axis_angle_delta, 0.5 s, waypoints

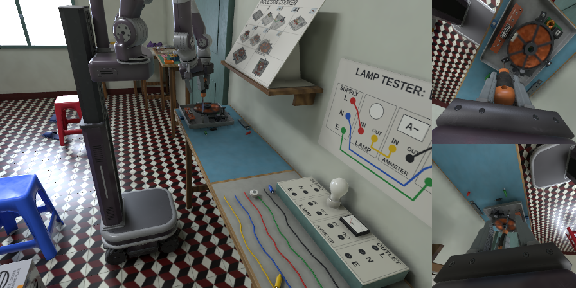R 311 -226 269, 30 33 -90, -95 18 -25, 48. L 397 -36 208, 0 0 -100, 92 38 0, 32. Base. Camera 40 -1300 603, 29 82 -49, 95 -31 5

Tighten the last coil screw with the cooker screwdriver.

right position: 0.0 0.0 0.0; rotation: -0.34 0.36 -0.87 0.1
left position: 0.2 0.0 -0.3; rotation: 0.00 0.00 -1.00 67.1; gripper: 2.3
base: 0.0 0.0 0.0
